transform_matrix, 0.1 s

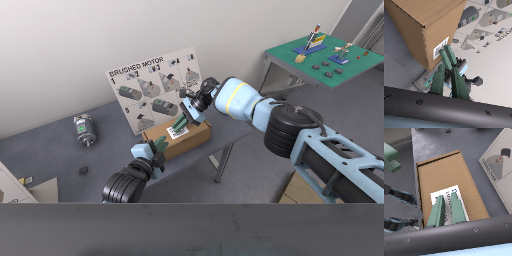R 530 65 896, -32 67 -66, 90 43 0, 13. L 428 99 947, 89 -30 -34, 42 26 87, 14. Base. Head 0 52. Camera 122 0 1409, 62 0 -78, 0 -100 0
right matrix: -0.290 0.901 -0.321 0.530 0.597 0.433 0.675 0.065 0.747 0.004 -0.664 0.896; gripper: 0.013
left matrix: 0.168 0.424 0.890 0.428 0.917 0.264 -0.298 0.099 -0.361 0.867 -0.344 0.947; gripper: 0.014
base: 0.000 0.000 0.000
head: 0.002 0.901

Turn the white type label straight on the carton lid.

right matrix: -0.287 0.903 -0.320 0.523 0.608 0.430 0.668 0.077 0.741 -0.003 -0.672 0.891
left matrix: 0.168 0.425 0.890 0.429 0.917 0.263 -0.298 0.099 -0.361 0.866 -0.346 0.946
